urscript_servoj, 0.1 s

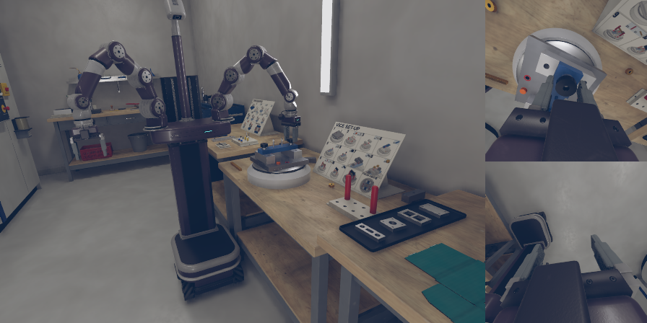R joints 54 16 19 107 0 38 -54, 269 -479 255, 0 0 -100, 0 -100 0, 94. L joints 47 33 10 105 0 32 59, 330 472 199, 0 0 -100, 96 27 0, 48. Torso joints 726. Base. Camera 1553 -272 537, -89 34 -30, 37 93 -6
servoj([0.9479, 0.2811, 0.3382, 1.8620, -0.0001, 0.6615, -0.9479]) # right
rq_move(0) # right
servoj([0.8122, 0.5742, 0.1743, 1.8390, 0.0023, 0.5589, 1.0315]) # left
rq_move(125) # left
set_torso([0.726])
set_base([0.000, 0.000, 0.0000])

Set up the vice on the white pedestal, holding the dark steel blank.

servoj([0.8121, 0.5699, 0.1836, 1.8346, 0.0072, 0.5581, 1.5537]) # left
